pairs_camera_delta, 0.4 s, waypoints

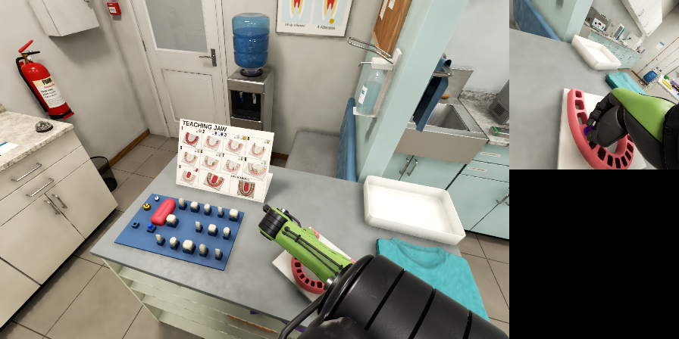R 152 267 779, 0 75 67, 98 -14 15, 5, tips 13 36 125, 24 57 126, 6 55 125, -10 43 56. Base. Head -42 42. Camera 781, 0 -74 -67

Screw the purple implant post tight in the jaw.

position x=+1 y=-2 z=+3 rotation rx=-0.3 ry=-27.1 rz=-23.4 grip=+14 thumb thumb_x=+1 thumb_y=-8 thumb_z=+0 index index_x=+0 index_y=+7 index_z=+0 middle middle_x=+0 middle_y=+10 middle_z=+0 ring ring_x=+0 ring_y=-2 ring_z=+4 | base forward=+0 left=+0 turn_left=+0.0
